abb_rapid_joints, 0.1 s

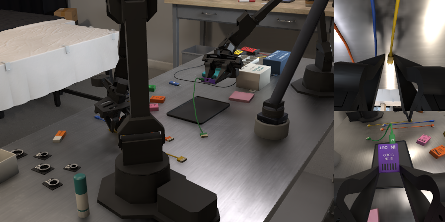R joints 42 13 120 81 46 65, 283 -74 84, -16 81 -57, 99 14 -7, 34. L joints 34 3 134 -24 30 56, 358 317 15, 33 2 -94, -4 100 0, 15. Camera -524 988 535, 64 -66 -39, -72 -69 -1
T_ROB_R: MoveAbsJ [42.2,13.3,120.4,80.7,45.5,65.1], vmax, fine, tool0;
T_ROB_R: g_MoveTo 34.0;
T_ROB_L: MoveAbsJ [34.3,2.5,134.2,-24.0,29.6,56.2], vmax, fine, tool0;
T_ROB_L: g_MoveTo 15.3;

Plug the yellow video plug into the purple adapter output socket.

T_ROB_R: g_MoveTo 24.0;
T_ROB_L: MoveAbsJ [34.2,2.6,134.2,-24.2,29.5,56.3], vmax, fine, tool0;
T_ROB_L: g_MoveTo 0.4;
